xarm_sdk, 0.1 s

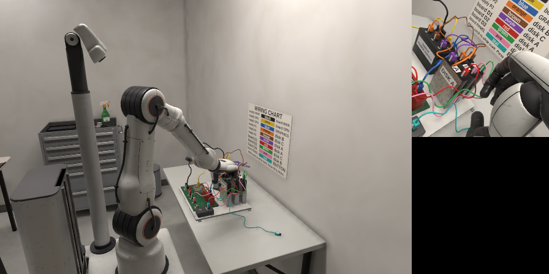R 510 350 210, 18 19 -96, 84 49 26, 16, tips 24 40 155, 24 93 157, 9 62 105, -14 57 94, -30 55 85. Base. Camera 16 -703 814, 34 89 -29, 93 -36 -1
arm.set_servo_cartesian([510.1, 350.1, 209.9, 165.2, -3.9, 121.2])
arm.set_gripper_position(100)
arm.move_thumb(24.2, 40.1, 154.8)
arm.move_index(24.5, 93.3, 156.9)
arm.move_middle(8.6, 61.6, 105.2)
arm.move_ring(-14.3, 56.7, 93.7)
arm.move_little(-30.1, 55.3, 84.5)
base.move(0.0, 0.0, 0.0)

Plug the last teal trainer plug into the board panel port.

arm.set_servo_cartesian([518.4, 338.0, 215.9, 169.4, -9.2, 114.2])
arm.set_gripper_position(96)
arm.move_thumb(23.8, 40.7, 154.8)
arm.move_index(24.3, 93.3, 156.8)
arm.move_middle(8.4, 61.6, 104.7)
arm.move_ring(-14.4, 56.8, 93.6)
arm.move_little(-29.9, 55.2, 84.2)
base.move(0.3, -0.2, 0.0)
